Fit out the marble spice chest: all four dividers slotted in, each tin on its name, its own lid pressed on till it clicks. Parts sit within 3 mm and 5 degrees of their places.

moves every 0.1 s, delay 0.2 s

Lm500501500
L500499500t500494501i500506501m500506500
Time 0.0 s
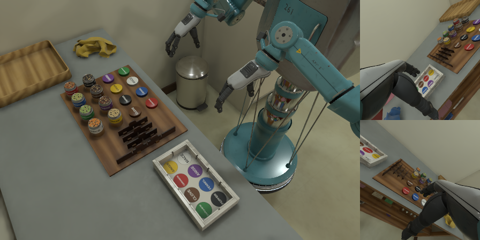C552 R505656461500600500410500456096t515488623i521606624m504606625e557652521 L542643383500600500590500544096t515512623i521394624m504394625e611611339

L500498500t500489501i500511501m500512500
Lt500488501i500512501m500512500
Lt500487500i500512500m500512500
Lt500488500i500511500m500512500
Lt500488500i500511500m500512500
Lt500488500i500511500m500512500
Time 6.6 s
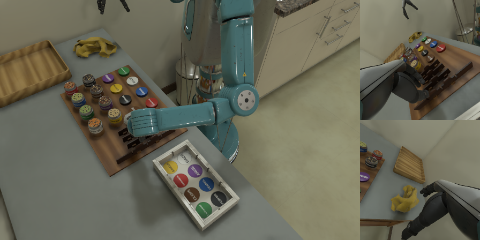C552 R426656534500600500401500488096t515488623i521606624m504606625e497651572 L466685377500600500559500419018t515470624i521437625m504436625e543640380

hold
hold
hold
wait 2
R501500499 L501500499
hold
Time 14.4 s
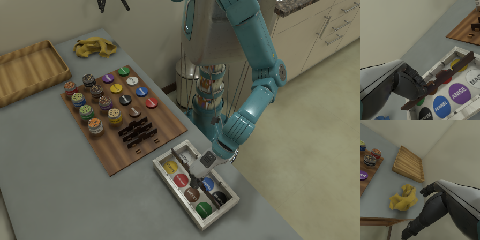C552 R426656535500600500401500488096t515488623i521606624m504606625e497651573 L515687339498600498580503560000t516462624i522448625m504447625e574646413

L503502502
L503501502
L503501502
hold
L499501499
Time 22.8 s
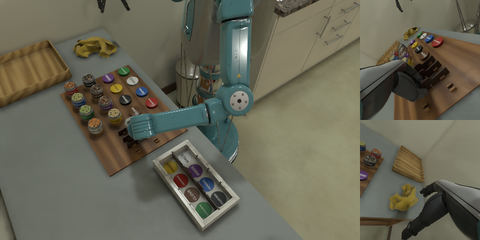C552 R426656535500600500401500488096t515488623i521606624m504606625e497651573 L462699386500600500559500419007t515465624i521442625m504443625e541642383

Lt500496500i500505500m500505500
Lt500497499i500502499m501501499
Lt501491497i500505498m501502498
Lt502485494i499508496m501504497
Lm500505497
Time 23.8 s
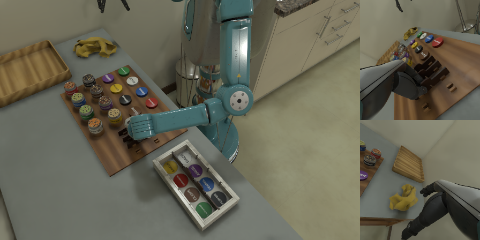C552 R426656535500600500401500488096t515488623i521606624m504606625e497651573 L462699386500600500559500419000t515461624i521447625m504447625e541642383

L520472480e518489490
L529476471501500500500
L535482465
L538489463500500500500
L538494463
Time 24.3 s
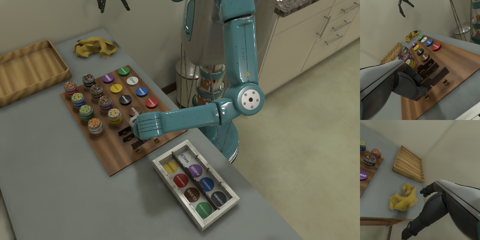C552 R426656535500600500401500488096t515488623i521606624m504606625e497651573 L472687376500600500559500419000t515461624i521447625m504447625e551636378

L538497462
L538499462
L539500462
L539500462
L538500462
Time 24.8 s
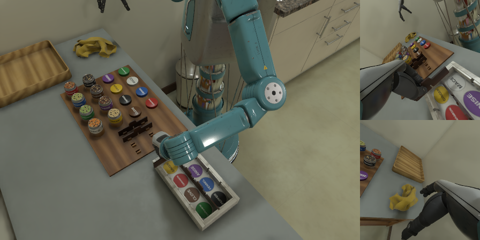C552 R426656535500600500401500488096t515488623i521606624m504606625e497651573 L493684356499600500559501419000t515461624i521447625m504447625e561629376

L538501462
L538501464
L532501469
L523500476
L512500487
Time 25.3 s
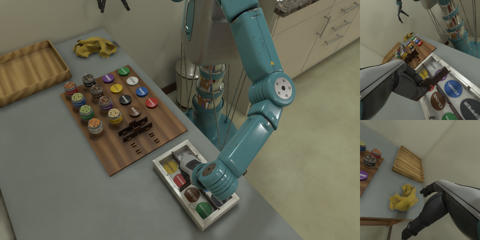C552 R426656535500600500401500488096t515488623i521606624m504606625e497651573 L514684336499600501559501419000t515461624i521447625m504447625e561623371

hold
hold
hold
hold
hold
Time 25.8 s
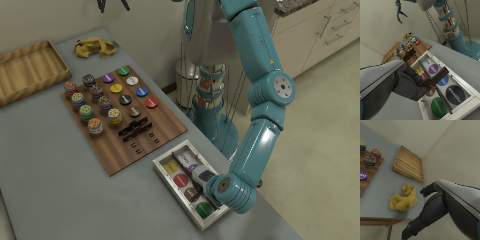C552 R426656535500600500401500488096t515488623i521606624m504606625e497651573 L518685331500600500559500419000t515461624i521447625m504447625e560621369

L500501500
hold
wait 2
L500507500500501502500
L501513499500503503500
L501511499500503502500
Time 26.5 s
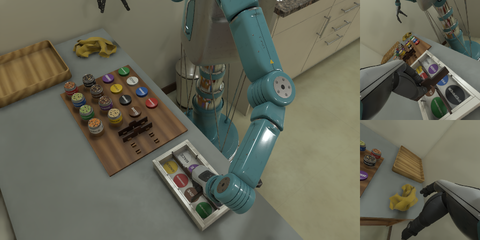C552 R426656535500600500401500488096t515488623i521606624m504606625e497651573 L518685331499600500559500419000t515461624i521447625m504447625e559622369

L500505499
hold
hold
hold
L500502500500500501500
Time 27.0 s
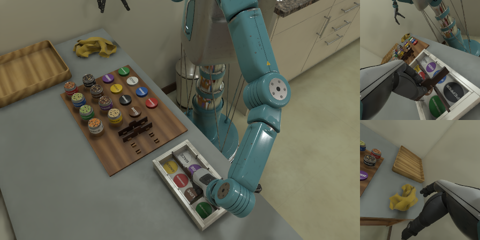C552 R426656535500600500401500488096t515488623i521606624m504606625e497651573 L518689330497600500556502417000t515461624i521447625m504447625e557622369

L499503501
L499503502500500501500
hold
L499501501
L499502502500500499500
L500502501501500499500
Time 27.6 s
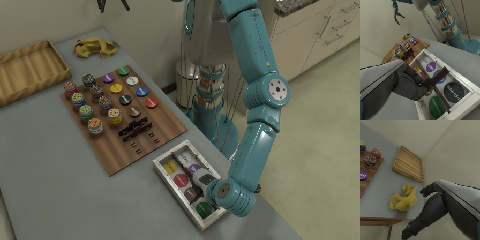C552 R426656535500600500401500488096t515488623i521606624m504606625e497651573 L518690331495600500556503417000t515461624i521447625m504447625e557623370

L501502500501500499500
L501502499501500499500
L501501498
L501501498
hold
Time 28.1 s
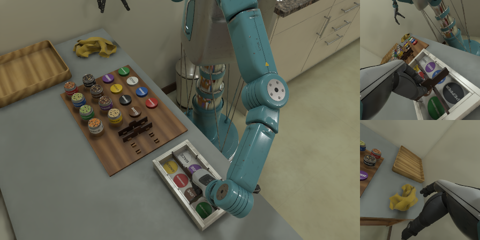C552 R426656536500600500401500488096t515488623i521606624m504606625e497651573 L518691331497600501556503417000t515461624i521447625m504447625e555623369

L499501500500500499500
L498501501
hold
L500502500501500499500
L500502499
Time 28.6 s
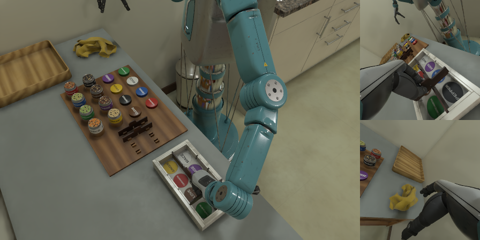C552 R426656535500600500401500488096t515488623i521606624m504606625e497651573 L518692331498600501556502417000t515461624i521447625m504447625e555623369

hold
hold
hold
L500503500
L500508500
L500511500
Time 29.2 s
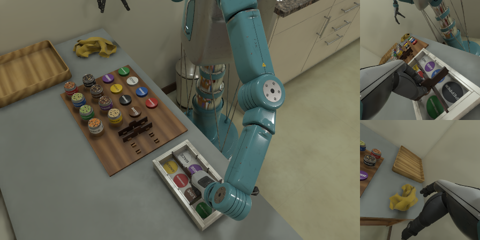C552 R426656535500600500401500488096t515488623i521606624m504606625e497651573 L518692331499600502556503417000t515461624i521447625m504447625e553623368

L500512500
L500509500
L499506500
L500503500
hold
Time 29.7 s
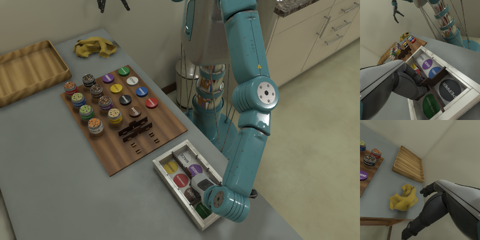C552 R426656535500600500401500488096t515488623i521606624m504606625e497651573 L518697331499600502556503417000t515461624i521447625m504447625e549624368

Lt502485494i499509496
hold
Lt502489496i500507497m500504498
Lt500496499i500502499m500501499
Lt500501500i500499500m500499500
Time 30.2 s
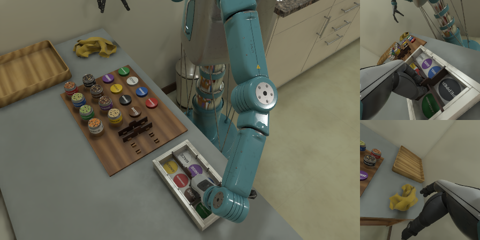C552 R426656535500600500401500488096t515488623i521606624m504606625e497651573 L518698331499600502556503417000t515461624i520447625m504447625e549624368

Lt500501500i500499500m500499500
Lt500502500i500499500m500498500
Lt500502500i500498500m500498500
Lt500505500i500494500m500494500
Lm500494500
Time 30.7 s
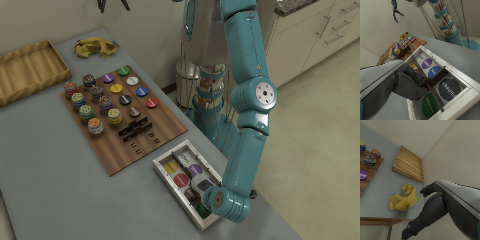C552 R426656535500600500401500488096t515488623i521606624m504606625e497651573 L518698331499600502556503417004t515464624i521445625m504445625e549624368

Lt500502500
hold
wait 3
L500499500
hold
hold
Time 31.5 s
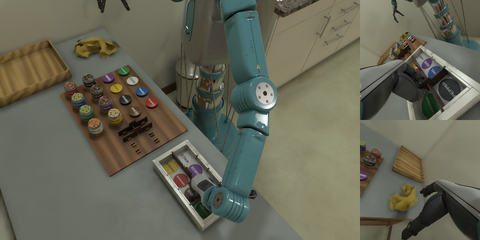C552 R426656535500600500401500488096t515488623i521606624m504606625e497651573 L518698331499600502556503417013t515467624i521439625m504439625e549624368

hold
L500485500
L500470500
L498462503
L493463508
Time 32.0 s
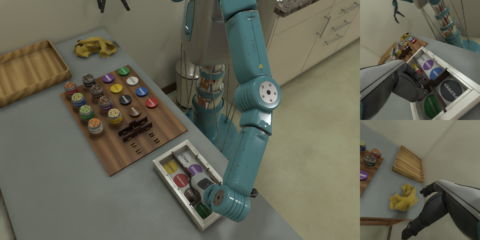C552 R426656535500600500401500488096t515488623i521606624m504606625e497651573 L518691331499600502556502417013t515467624i521439625m504439625e554623368

L483471518500499500500
L473481527
L467491534e508508509
L463497537
L462500538500499501500
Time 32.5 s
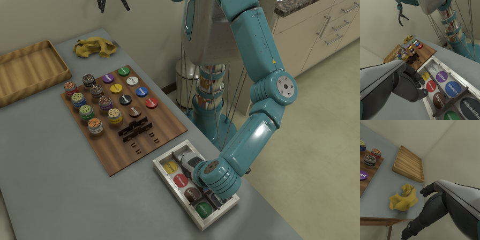C552 R426656536500600500401500488096t515488623i521606624m504606625e497651573 L507678342499600501557501418013t515467624i521439625m504439625e563623372

L462500538
L463501539
L462500538500499500500
L462501538
L462500538
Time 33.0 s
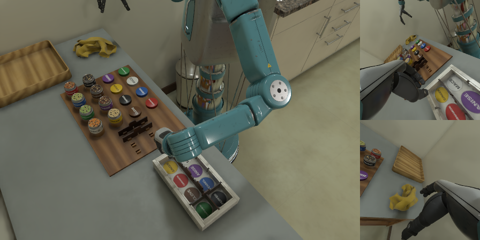C552 R426656535500600500401500488096t515488623i521606624m504606625e497651573 L487678363500600500558500418013t515467624i521439625m504439625e559629375

L462500538
L461501538
L462503538500499501500
L464506536
L470515530
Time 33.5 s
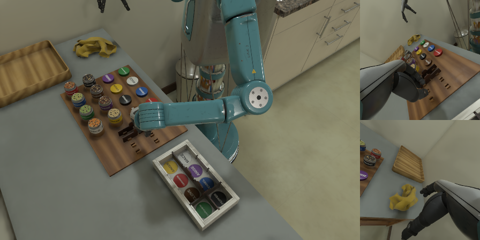C552 R426656535500600500401500488096t515488623i521606624m504606625e497651573 L465679386500600500559500419013t515467624i521439625m504439625e547634375

L478524521500499500500
L488529512
L496528504
L500518501
L500506500
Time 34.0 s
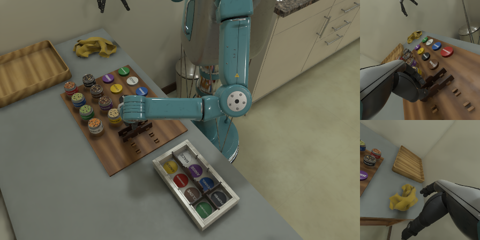C552 R426656535500600500401500488096t515488623i521606624m504606625e497651573 L457690393500600500559500420013t515467624i521439625m504439625e539640381

hold
hold
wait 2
L500505499500501500500
L500511499
L500513499
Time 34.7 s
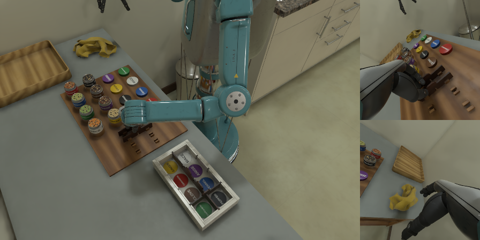C552 R426656535500600500401500488096t515488623i521606624m504606625e497651573 L457692393500600500559500419013t515467624i521439625m504439625e538641381

L500513500
L500511500
L500507500
L500503500
hold
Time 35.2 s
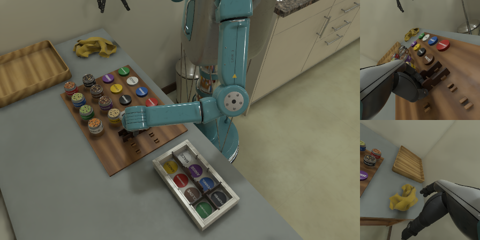C552 R426656535500600500401500488096t515488623i521606624m504606625e497651573 L457699393500600500559500419013t515467624i521439625m504439625e538642383

hold
Lt500498500i500503500m501503500
Lt500496500i500505500m501505500
Lt500496500m500505500
Lt500496500i500505500m500505500
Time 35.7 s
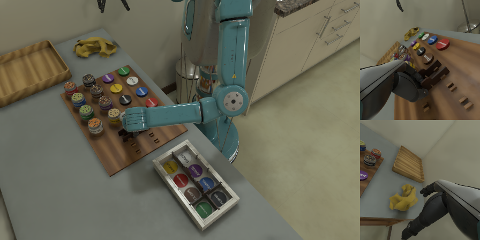C552 R426656535500600500401500488096t515488623i521606624m504606625e497651573 L457699393500600500559500419011t515466624i521441625m504440625e538642383

Lt500496500i500505500m500505500
Lt500496500i500505500m500505500
Lt500498499i500502499m500501499
Lt501492497i500505497m500502498
Lt501486495i499508496m500504497
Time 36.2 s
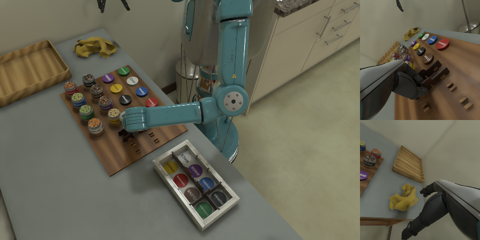C552 R426656536500600500401500488096t515488623i521606624m504606625e497651573 L457699393500600500559500419001t515462625i521446626m504446626e538642383

Lt502485494i499509496
Li499510497m500505498
Li500510496m501506497
Lt501487495
hold
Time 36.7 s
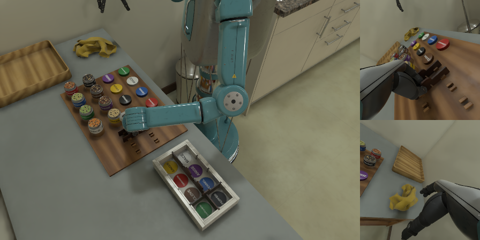C552 R426656535500600500401500488096t515488623i521606624m504606625e497651573 L457699393500600500559500419000t515460623i521447625m504446625e538642383

hold
L504488497
L508476492
L517473483
L526475475e523486489
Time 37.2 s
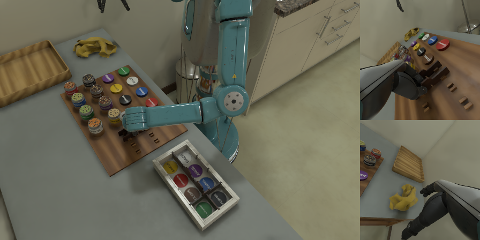C552 R426656536500600500401500488096t515488623i521606624m504606625e497651573 L458695392500600500559500419000t516461624i522447625m505446625e540640381

L532481469
L535488467
L536493466
L536496465
L536499465
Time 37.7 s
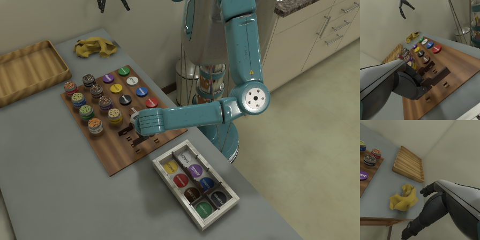C552 R426656535500600500401500488096t515488623i521606624m504606625e497651573 L476685375499600500559500419000t515461624i522447625m505446625e554632376

L536500465
L536500465
L536500465
L536501465
L535500466
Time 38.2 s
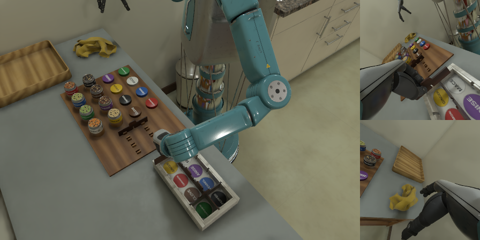C552 R426656535500600500401500488096t515488623i521606624m504606625e497651573 L493684358499600500559501419000t515461624i522447625m505446625e563627375

L529500472
L521500479
L511500489
hold
L500500500t502486495m500505498
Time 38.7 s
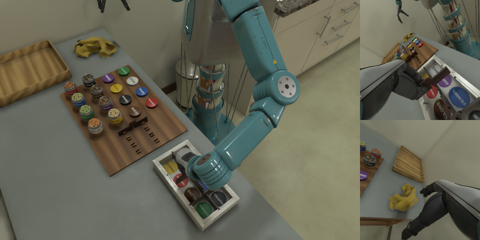C552 R426656535500600500401500488096t515488623i521606624m504606625e497651573 L509684343499600500559501419000t515461624i522447625m505446625e564623373

L500500500
L500502500
L501508499500499502500
L501514499500498504500
L500512500
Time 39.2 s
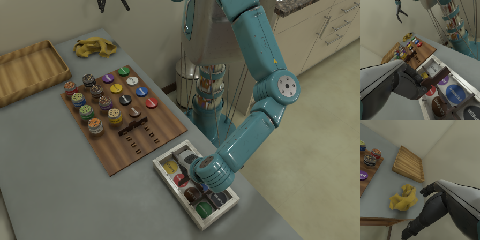C552 R426656535500600500401500488096t515488623i521606624m504606625e497651573 L509686343499600500559501419000t516461624i522447625m505446625e564624373

L500507501
L500502500499500501500
hold
L500500500
hold
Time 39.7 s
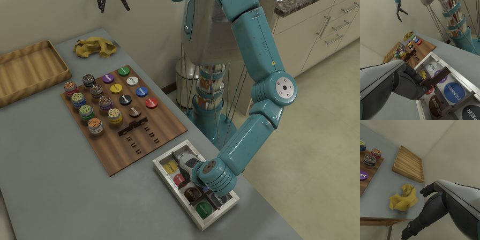C552 R426656535500600500401500488096t515488623i521606624m504606625e497651573 L509689342495600499560502420000t516461624i522447625m504446625e564626375

hold
L500501500500500501500
L500503501500500502500
L500503501
L499502502
L499501502
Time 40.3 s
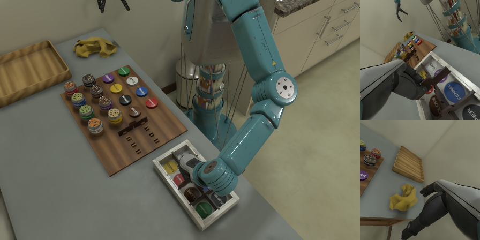C552 R426656535500600500401500488096t515488623i521606624m504606625e497651573 L509690343494600499560503420000t516461624i522447625m504446625e564627375

L499501502501500499500
L500502501
L501502499501500499500
L501502498501500499500
L501502498
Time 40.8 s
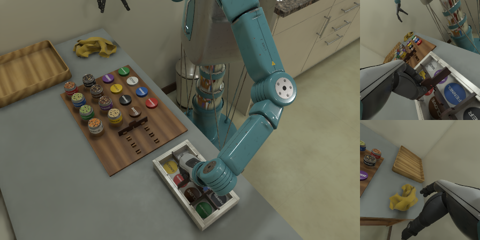C552 R426656535500600500401500488096t515488623i521606624m504606625e497651573 L509691344495600500560503420000t516461624i522447625m504446625e564627375

L501501498500500499500
L501501499
L500501500
L498501502
L498502501501500499500
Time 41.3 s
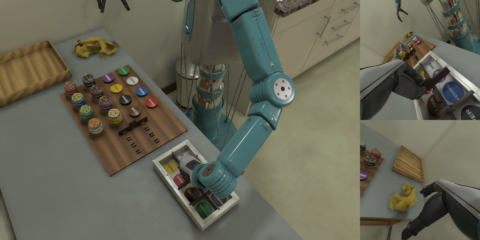C552 R426656536500600500401500488096t515488623i521606624m504606625e497651573 L509692343496600501560503420000t516461624i522447625m504446625e563627375

L500502499
hold
hold
Lt503487495i498510496m500506497
hold
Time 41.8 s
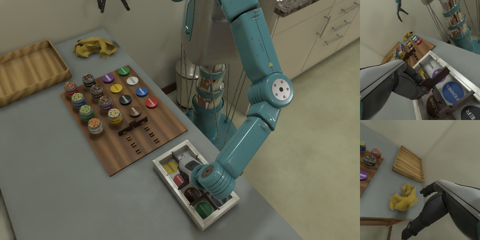C552 R426656535500600500401500488096t515488623i521606624m504606625e497651573 L509692343497600502560503420000t516461624i522447625m504446625e562627374

L500501500
L500504500
L499507500
L500511500
L500512500
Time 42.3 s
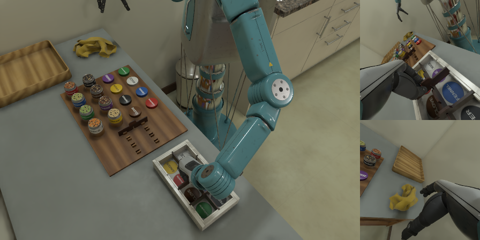C552 R426656535500600500401500488096t515488623i521606624m504606625e497651573 L509693343497600502560503420000t516461624i521447625m504446625e561627374

L500509500
L500506500
hold
L500501500
hold
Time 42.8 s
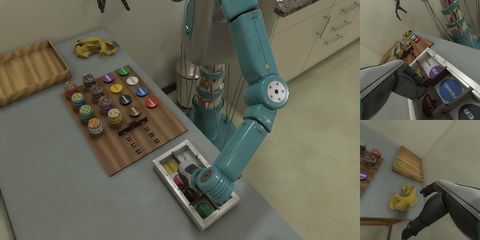C552 R426656535500600500401500488096t515488623i521606624m504606625e497651573 L509698343497600502560503420000t516461624i521447625m504447625e559629375

hold
Lt501493498i500505499m500503499
Lt499500500i500501500m500501500
Lt500501500i500499500m500499500
Lt500501500i500498500m500498500
Lt501502500i500498500m500497500
Lt501502500i500497500m500497500
Lt500504500i500496500m500497500
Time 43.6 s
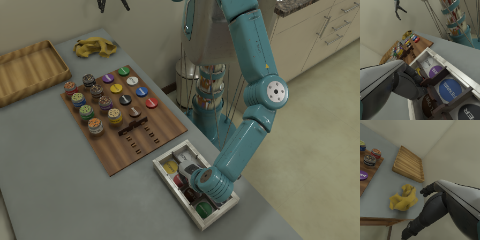C552 R426656535500600500401500488096t515488623i521606624m504606625e497651573 L509698343497600502560503420004t515463624i521445626m504444626e559629375

Lt500502500i500495500m500496500
Lt499502500
hold
hold
hold
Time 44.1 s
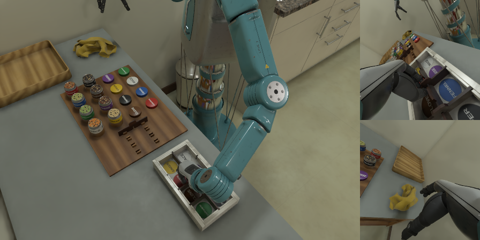C552 R426656535500600500401500488096t515488623i521606624m504606625e497651573 L509698343497600502560503420012t515467624i521439626m504439626e559629375

hold
L500499500
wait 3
L500486500
L500471500
L498459502
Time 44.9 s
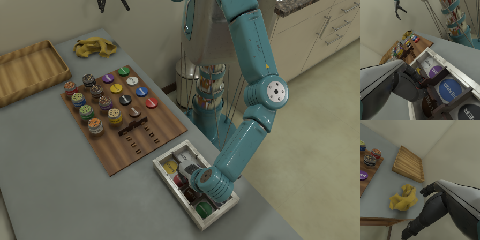C552 R426656535500600500401500488096t515488623i521606624m504606625e497651573 L509697343497600502560503420012t515467624i521439626m504439626e560628375

L494455505
L487462513501500500500
L478473522502500501500
L471485530e499502501
L466494534502501501500
